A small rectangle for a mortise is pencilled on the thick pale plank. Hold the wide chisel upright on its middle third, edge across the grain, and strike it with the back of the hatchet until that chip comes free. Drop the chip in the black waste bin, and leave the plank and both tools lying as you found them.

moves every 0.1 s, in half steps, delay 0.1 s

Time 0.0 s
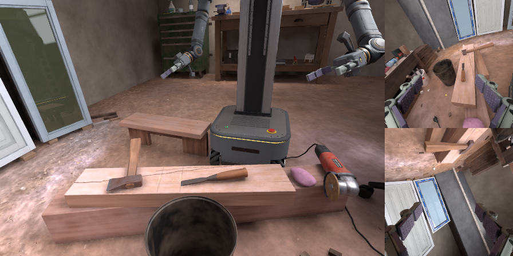C525 R461549514436536432556460427106e515456585 L602540427410526466475534591106e655468504

hold
E510499
E536498
E568496
E595494
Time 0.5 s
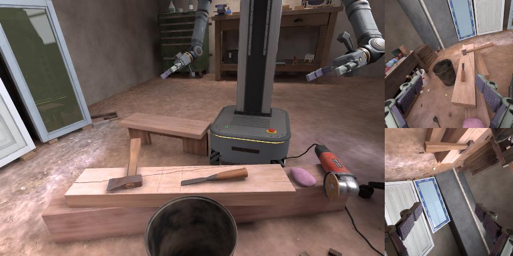C525 R461549514436536432556460427106e515456585 L602540427410526466475534591106e655468504

E603493
E590494
E559496
hold
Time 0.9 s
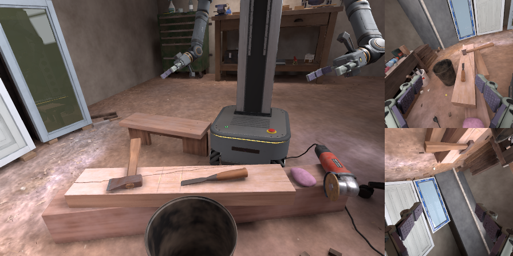C525 R461549514436536432556460427106e515456585 L602540427410526466475534591106e655468504

hold
hold
hold
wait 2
R501502479502504499460 L496492498501502502460
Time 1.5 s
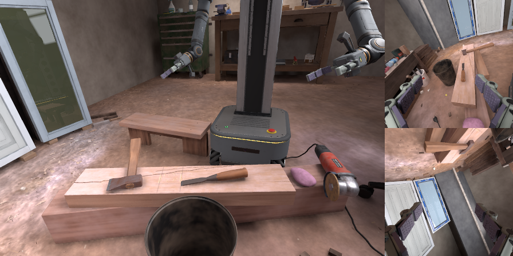C525 R461549514436536432556460427106e515456585 L602540427410526466475534591106e655468504

R501506453503510497460 L491484495501506504460
R503510415506516495460 L481472489502510506460
R508514388508520491500 L473462486502514509464
R516518369507524484460 L467450481503518510500
